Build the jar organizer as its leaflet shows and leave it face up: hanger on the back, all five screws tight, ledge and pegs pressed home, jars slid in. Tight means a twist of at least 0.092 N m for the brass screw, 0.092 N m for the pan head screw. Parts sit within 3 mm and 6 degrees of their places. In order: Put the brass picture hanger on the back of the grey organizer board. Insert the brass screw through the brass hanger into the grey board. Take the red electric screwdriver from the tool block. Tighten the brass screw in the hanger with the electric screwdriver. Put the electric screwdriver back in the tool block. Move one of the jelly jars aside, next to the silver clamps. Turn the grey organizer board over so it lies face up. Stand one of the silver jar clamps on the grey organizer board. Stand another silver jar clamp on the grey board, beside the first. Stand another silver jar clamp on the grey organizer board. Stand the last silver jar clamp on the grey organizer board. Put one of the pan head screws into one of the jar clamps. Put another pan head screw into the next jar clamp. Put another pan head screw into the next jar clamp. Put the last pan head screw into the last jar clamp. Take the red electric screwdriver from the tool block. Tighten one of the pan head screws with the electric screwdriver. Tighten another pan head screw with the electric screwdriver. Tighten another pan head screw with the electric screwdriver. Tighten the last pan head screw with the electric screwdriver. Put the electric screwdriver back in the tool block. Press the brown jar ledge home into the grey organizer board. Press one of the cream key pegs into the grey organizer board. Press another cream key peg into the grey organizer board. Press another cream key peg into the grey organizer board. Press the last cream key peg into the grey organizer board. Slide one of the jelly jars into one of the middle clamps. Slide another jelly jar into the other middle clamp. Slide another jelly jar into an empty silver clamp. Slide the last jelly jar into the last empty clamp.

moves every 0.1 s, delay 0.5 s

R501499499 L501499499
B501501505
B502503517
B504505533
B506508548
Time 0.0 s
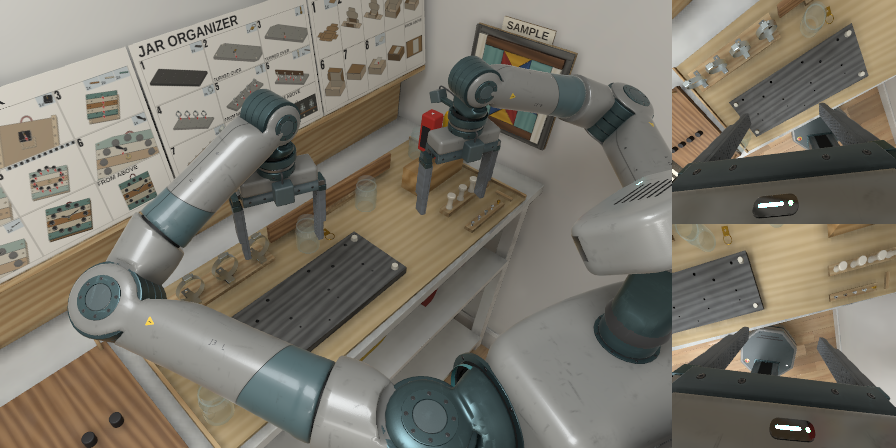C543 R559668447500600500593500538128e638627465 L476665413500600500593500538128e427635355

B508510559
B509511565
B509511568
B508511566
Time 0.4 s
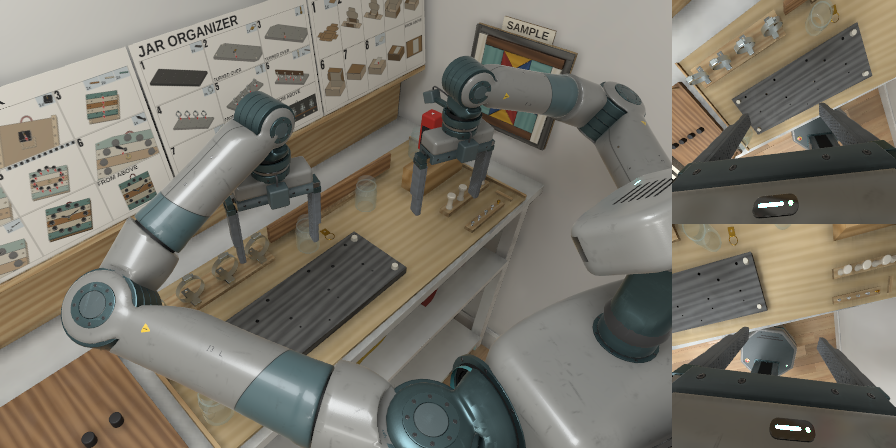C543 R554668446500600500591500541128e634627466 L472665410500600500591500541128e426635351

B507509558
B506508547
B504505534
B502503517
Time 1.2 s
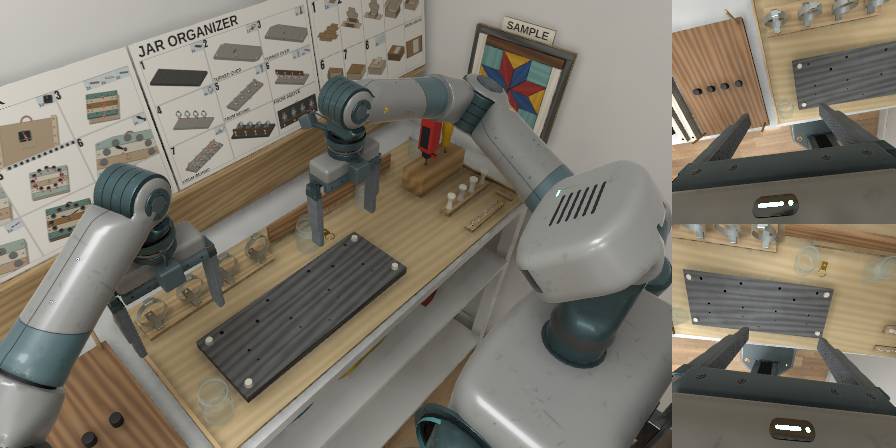C543 R503668428501600500572500569128e572627474 L438665366500600500572500569128e415635296

R500499508500506500460e506493501
R499499518500514500460e514484502
R498499531500523500460e522475503
R497499539500530501463e521481503
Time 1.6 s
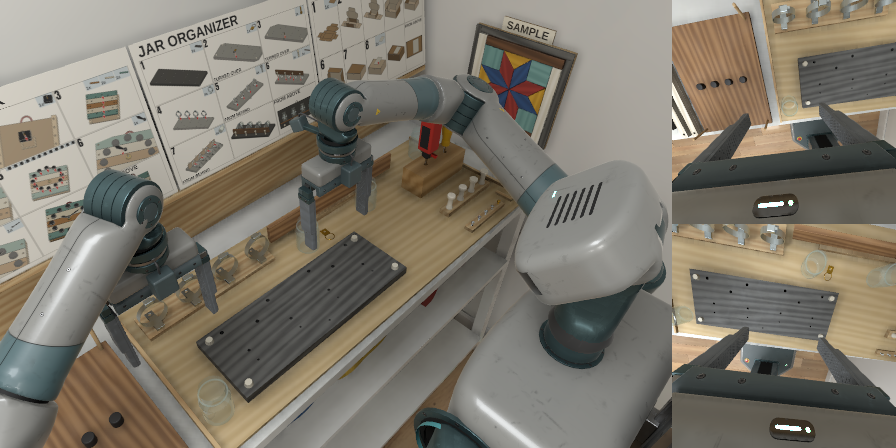C543 R501668427500600500571500570128e566627474 L437665364500600500571500571128e415635291

R497499545500534501500e520489504
R497499546500535501500
R496499547501535500500
R495499546501535500500
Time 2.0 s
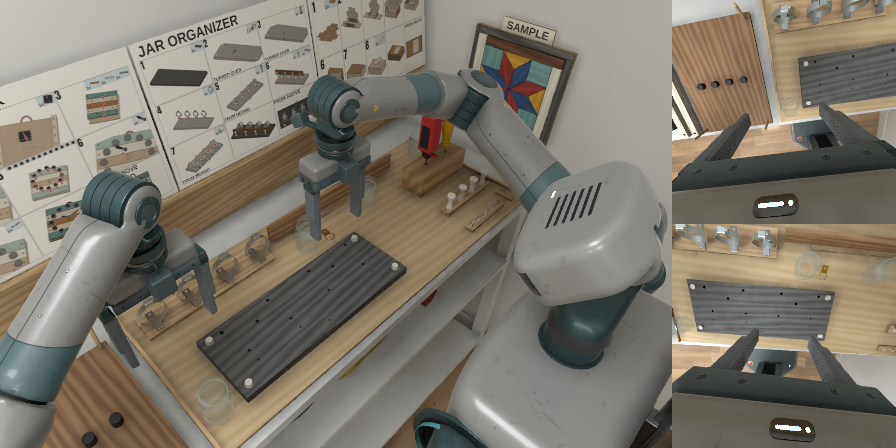C543 R500668431501600500578499563088e568624474 L437666364500600500571500571128e415635291

R496500546501535500500
R496503545501535501500
R497516543501532501500
R497531538501528501500
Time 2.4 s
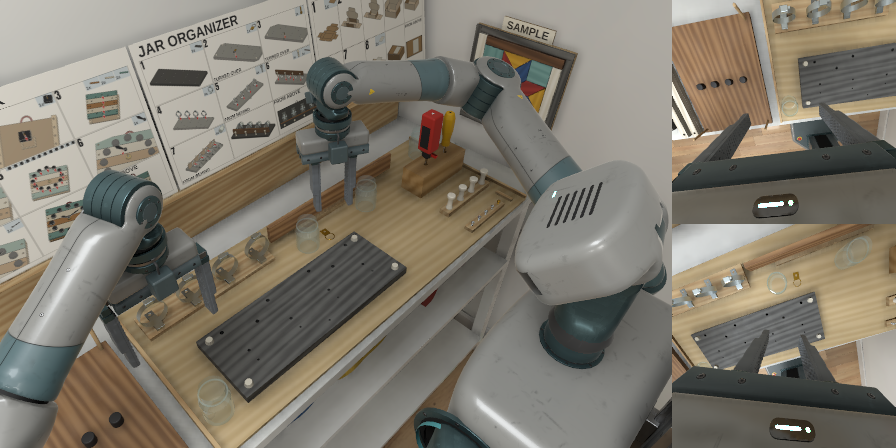C543 R498668447500600499597500525055e576619476 L437665364500600500571500571128e415635291

R498546527501521500500
R499554517501513500500
R500558510501508501500e501529505
R500559507501505501500e501528504
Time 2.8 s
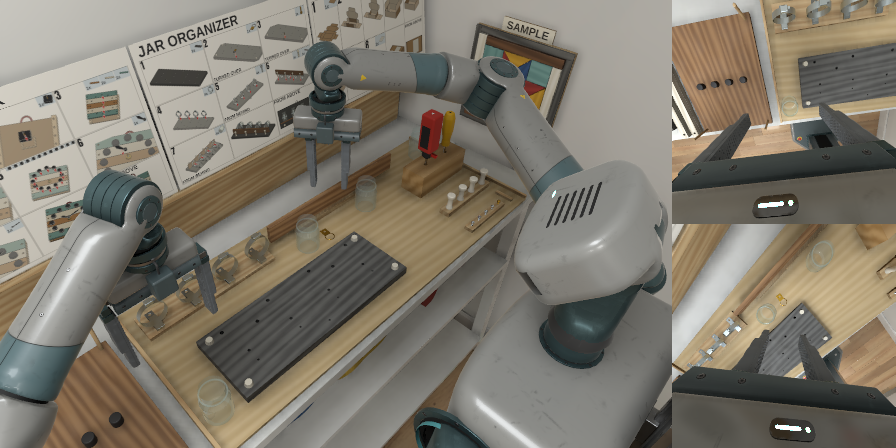C543 R496669464500600499598499481055e578619476 L437665364500600500571500571128e415635291

R500558505500505501500
R500556505500504500500
R500546504500504500500
R501534503
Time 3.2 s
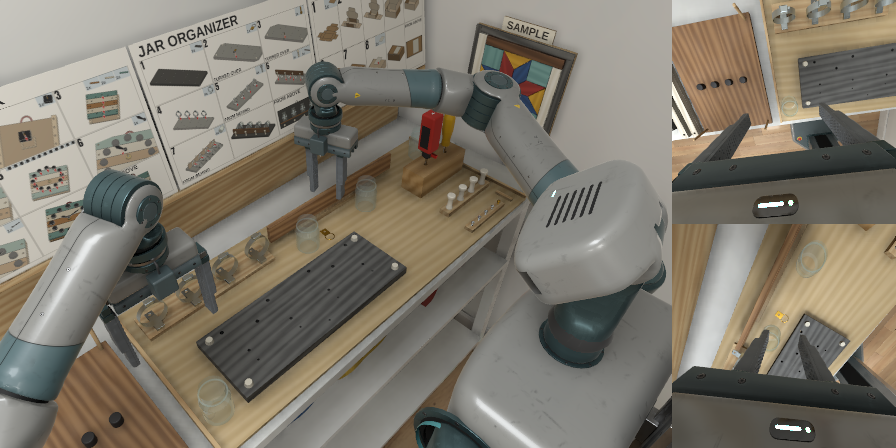C543 R495686474501600500591499458055e579627478 L437665364500600500571500571128e415635291

R501518502
hold
hold
hold
